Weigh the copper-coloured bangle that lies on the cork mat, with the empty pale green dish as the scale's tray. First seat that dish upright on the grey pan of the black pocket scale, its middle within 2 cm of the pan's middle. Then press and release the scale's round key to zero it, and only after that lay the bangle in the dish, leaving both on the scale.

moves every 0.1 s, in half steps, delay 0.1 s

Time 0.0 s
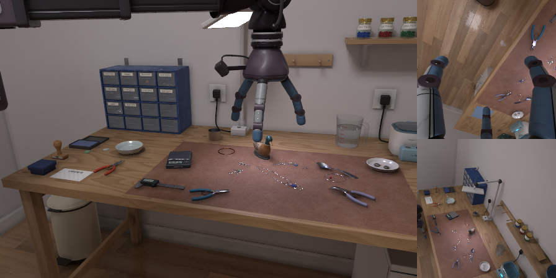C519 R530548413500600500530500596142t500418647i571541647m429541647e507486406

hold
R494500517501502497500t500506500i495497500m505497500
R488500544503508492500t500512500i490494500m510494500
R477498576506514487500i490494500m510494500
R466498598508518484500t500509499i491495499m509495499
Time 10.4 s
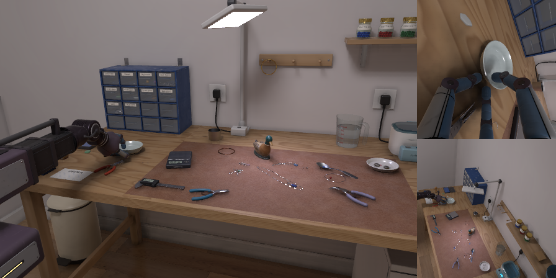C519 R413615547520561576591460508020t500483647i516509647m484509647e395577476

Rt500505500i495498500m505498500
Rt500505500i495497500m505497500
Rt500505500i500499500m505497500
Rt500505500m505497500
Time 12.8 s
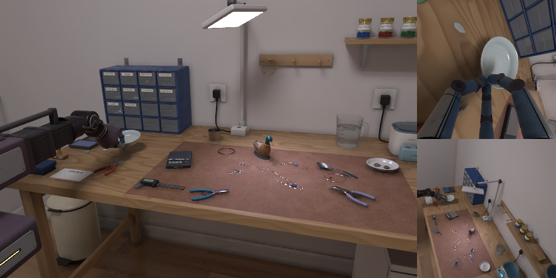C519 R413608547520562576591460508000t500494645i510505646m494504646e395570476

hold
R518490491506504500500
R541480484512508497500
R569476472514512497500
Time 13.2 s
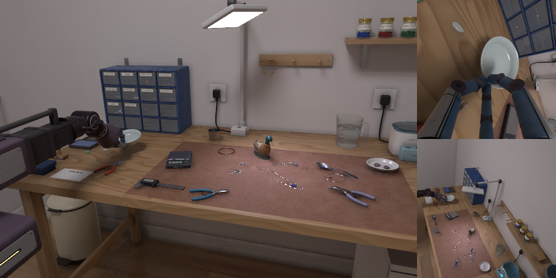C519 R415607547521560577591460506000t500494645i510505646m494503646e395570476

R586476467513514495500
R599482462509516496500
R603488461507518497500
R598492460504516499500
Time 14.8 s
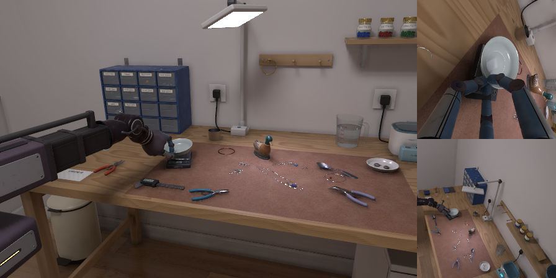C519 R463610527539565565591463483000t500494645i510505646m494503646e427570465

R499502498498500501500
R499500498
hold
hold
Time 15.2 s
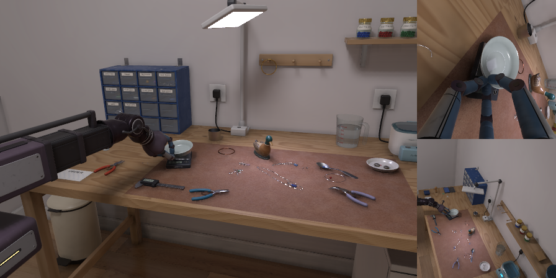C519 R463611527538567564591463484000t500494645i510505646m494503646e427570466

Rt500505497i492496496m508496495
Rt500499500i499500500m501500500
Ri501500500m499500500
R500500500t500498500i501501500m498501500
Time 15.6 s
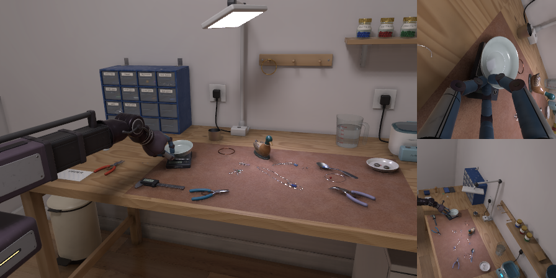C519 R463611527538567564591463484002t500493646i511506647m493504646e427570466

Ri501501499
Rt500497499i502501499m498501499
Rt500490500i507504499m492504500
Rt500489501i510506500m490505501
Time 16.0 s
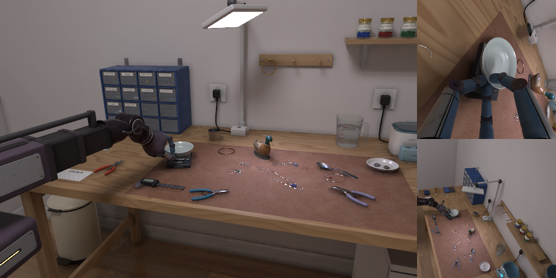C519 R463611527538567564591463484008t500490645i514507646m492505646e427570466

Rt500491501i508505500
Rt500495501i502502501
Ri498499500
Rm499501500
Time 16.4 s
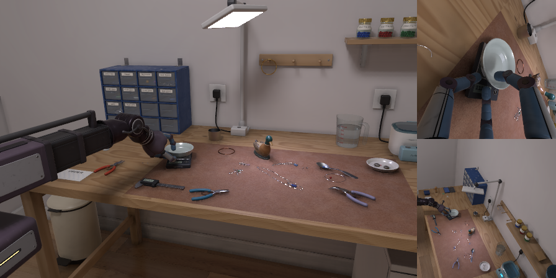C519 R463611527538567564591463484027t500479647i521512646m482510647e427570466

hold
hold
hold
hold
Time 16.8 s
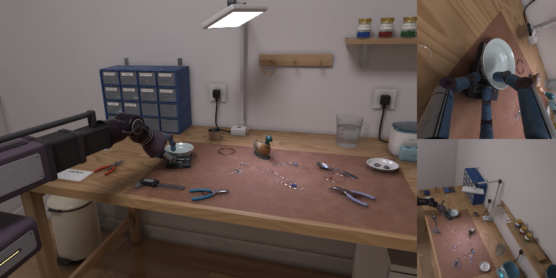C519 R463611527538567564591463484027t500479647i519511646m482510647e427570466

R502494495504500499500
R504480488510502494500
R512474476513504490500
R524480464510506492500
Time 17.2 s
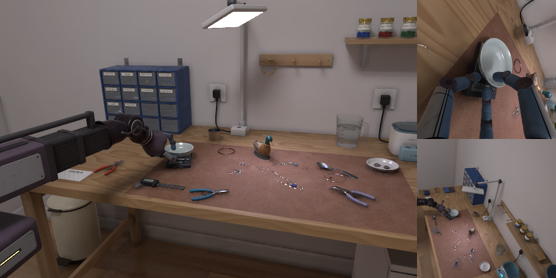C519 R464609525540563566590461482027t500479647i519511646m482510647e427570464

R538492465504508499500
R547506477497508503500
R546512492493508505500
R542514502493506505500
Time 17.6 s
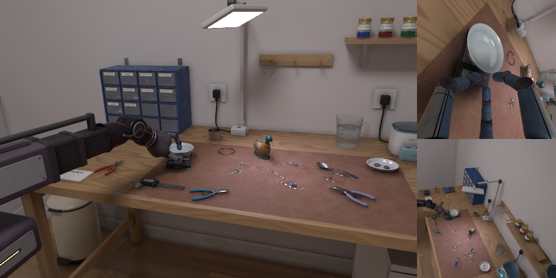C519 R472608520544562565589461477027t500479647i519511646m482510647e431570460

R530510505494504502500
R516506502496502501500
hold
R500500500
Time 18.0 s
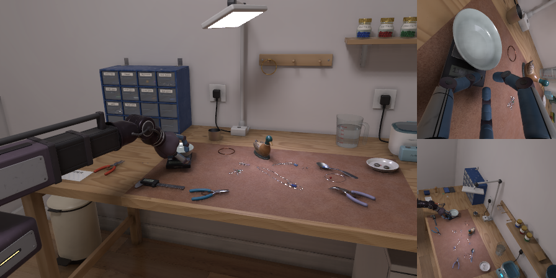C519 R476610521544565562589462476027t500479647i519511646m482510647e435570462

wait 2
Rt500503500i499500501
Rt500514500i496499502m502499503
Rt500534496i495501507m502498507
Rt500546487i495501507m503498507
Rt500540483i496501506m503498505
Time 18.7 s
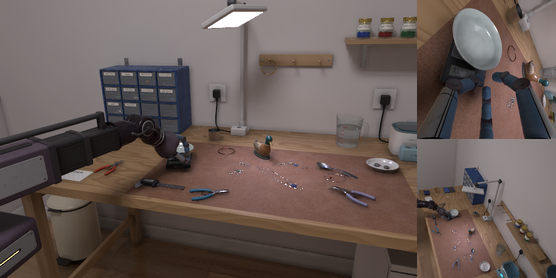C519 R476610521544565562589462476017t500493647i517511649m482510650e435570462

Rt500522488i496500502m503498502
Ri497500501
Rt500500501i498499499m502498499
Rt500497502i497496492m507496492
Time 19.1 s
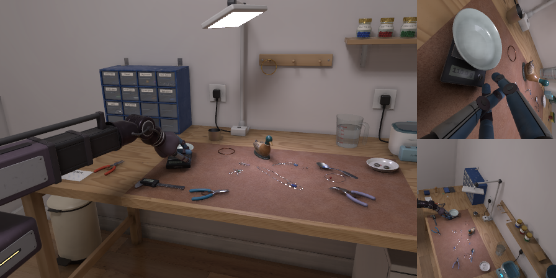C519 R476610521544565562589462476029t500530633i513513655m484509655e435570462

Rt500480512i498495476m504498476
Rt500476512i504498460m501500460
Rt500477510i508501465m492505462
Rt500483507
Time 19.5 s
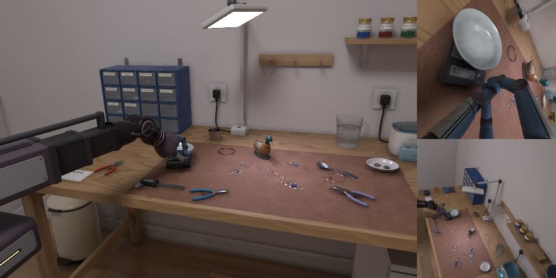C519 R476610521544565562589462476012t500521639i510505635m491503635e435570462

Rt500488506i501503487m501503485
Rt500493502i502502494m498503497
Rm499502499
R501500502
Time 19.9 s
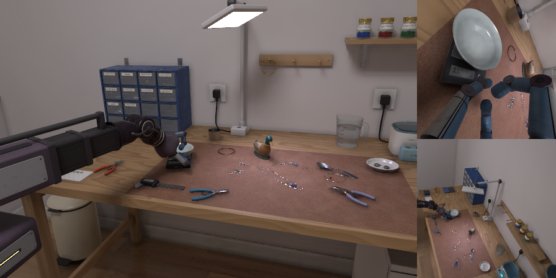C519 R476610521544565562589462476010t500504646i516509610m485508609e435570462

R501504504499500503500
R501508508497500503500m499500499
R501510508495500504500
R501510508495500504500
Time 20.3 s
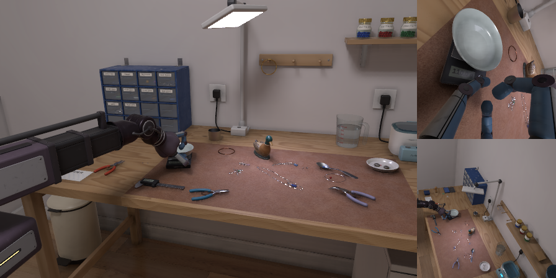C519 R476611522543566561590463476010t500500647i517509608m484510608e435570464

R501510508493500505500
R501510508493500505500
R500512506493500505500
R501510504493500505500
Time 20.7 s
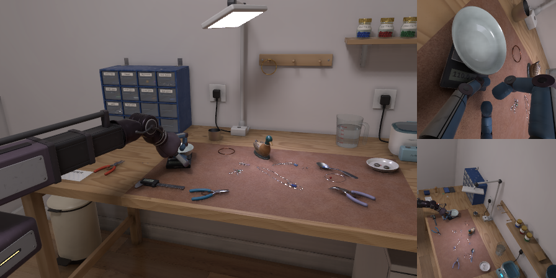C519 R476613523542569559591464478010t500500647i517509608m483510608e437570467

R503510501
R502508499494500502500
R500506500494500502500
R500504500
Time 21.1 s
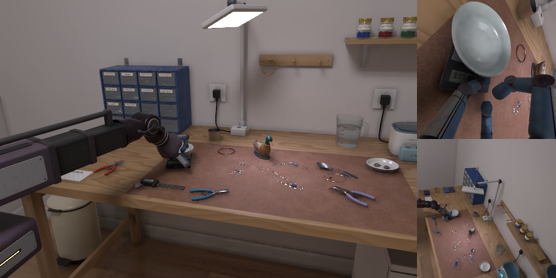C519 R477614523540572557591465479010t500500647i517509608m483510608e438570468

R500504500497500503500
R500504500
R502500499500500500500
R500500500500500500500t500497502
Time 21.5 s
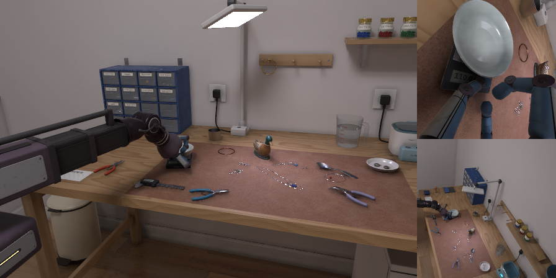C519 R476615523539574555592466480011t500502645i517509608m483510608e438570469

hold
R500500500t500497502
Rt500496503
hold
Rt500495503
R502500499500500500500
R498488494507500495500t500494503
R493476488513500490500t500494503
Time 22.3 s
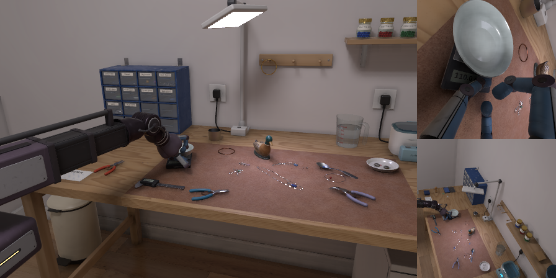C519 R476615523539573555592466479011t500502646i517509608m483510608e438570469

R491476489513500490500t500495502
R495486493t500501499
Rt500503498
hold
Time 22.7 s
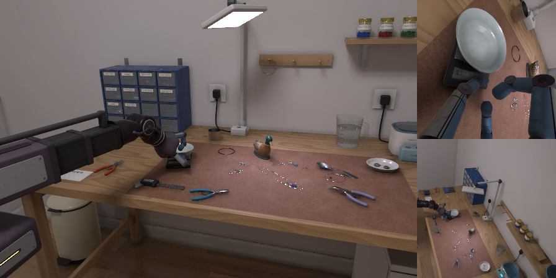C519 R475611522543567560590463477012t500497648i517509608m483510608e435570464

Rt500502499
hold
R500492500e502492499
R500476500e502476499
R500458500e499460498
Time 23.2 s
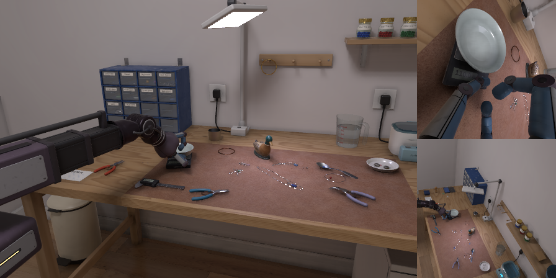C519 R475611522543567560590463477010t500500647i517509608m483510608e435570464

R499442498e499450496
R499434498e497448493
R500436500e498448494
R500440500e499448498
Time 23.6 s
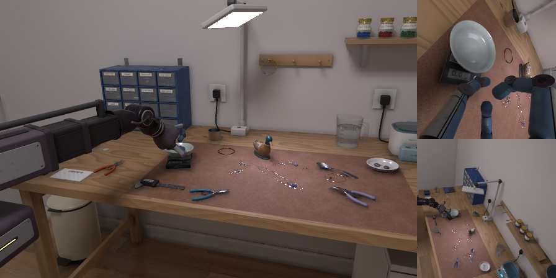C519 R475601522544566561590463477010t500500647i517509608m483510608e434559463

R500446500e503450501
R500458500e504452505
R500476500e504470505
hold
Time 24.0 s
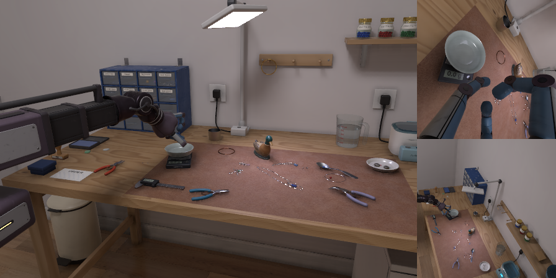C519 R475592522543567560590463477010t500500647i517509608m483510608e435550464

hold
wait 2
Ri500500501m500500501
Rt500488504i503502511m497502511
Rt500464509i517510531m483510531
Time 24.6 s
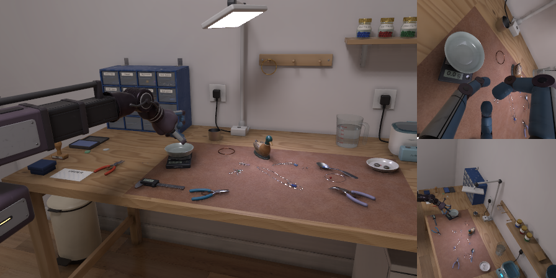C519 R475591522543567560590463477010t500500647i517509609m483510609e435550464

Rt500442506i540523538m460523538
Rt500436498i549528527m451528527
Ri536521510m464521510
Rt500472492i521512499m479512499
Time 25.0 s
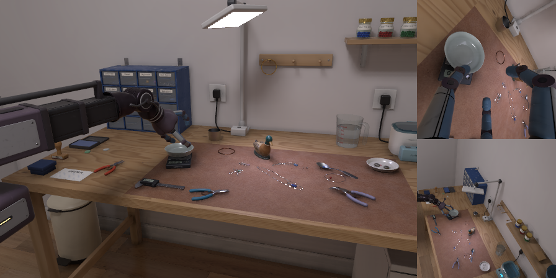C519 R475591522543567560590463477116t500437653i558533649m442534649e435550464

Ri508505498
hold
R503500501t500503499i498499500m502499500
R511504506500506506500t500510500i492496500m508495500
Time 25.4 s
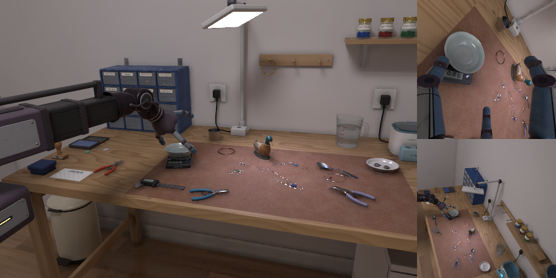C519 R475591522543567560590463477142t500419647i571541647m429541647e435550464

R521508515501510513500t500514500i490494500m510494500
R529514523501516519500t500511500i491495500m509495500
R532514526502518521500t500507499i491495499m509495499
R532514526502520521500t500504500i491495500m509495500
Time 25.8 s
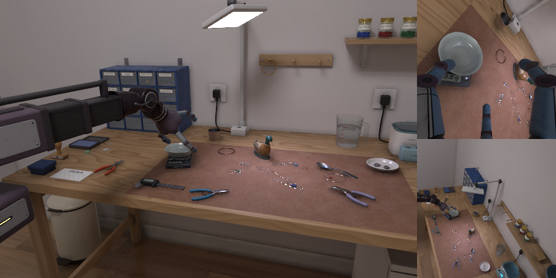C519 R479593525541570558591471470121t500433647i560535647m440535647e440550470

R534516525502520521500t500504500i491495500m510494500
R534516525500522522500t500505500i490494500m510494500
R534516525500522522500t500507500i490494500m510494500
R531514524499522520500t500508500i490494500m510494500
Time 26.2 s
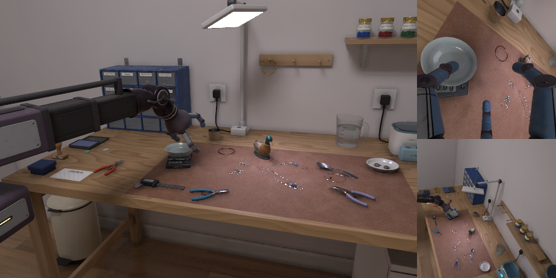C519 R486596529539575553589484458100t500439647i549528647m452528647e448550477

R531514524501522519500t500508500i490494498m510494498
R532514521501522519500t500508500i490494494m510494494
R532516521499522520500t500508500i490494490m510494490
R530514520499522520500t500508500i489494488m511494488
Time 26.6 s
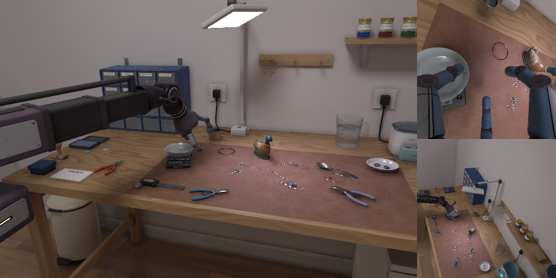C519 R491599533537579548584493447077t500447647i538522645m462522645e453550483

R530514520499522520500t500511495i490494491m510494491
R530512520499522520500t500512491i490494495m510494495
R530512520499522518500t500512488i491495498m509495498
R527512519499524518500t500512490i495497499m505497499
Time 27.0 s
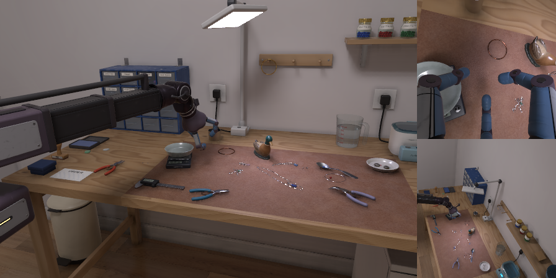C519 R497602537532585542575505434046t500462641i524514633m476513633e463550492

R527514519499524518500t500509494i495497500m505498500
R526514517497524519500t500507497i496498500m504498500
R525512518496524517500t500505499
R525510518496524517500t500505500i498499500
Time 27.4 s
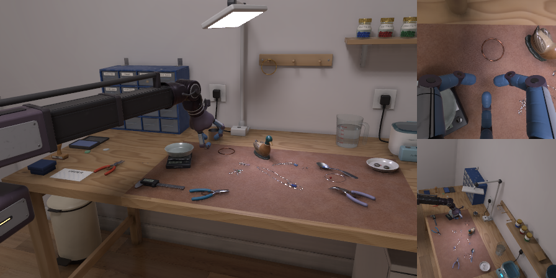C519 R501604540529588537564511424031t500472633i519511633m482511633e468550498

R525510518496524517500t500505500
R526510516496524517500t500502500i499499500
R524510516496524517500t500503498i495497497m505497497
R523510514495524515500t500501500i499500500m500499500
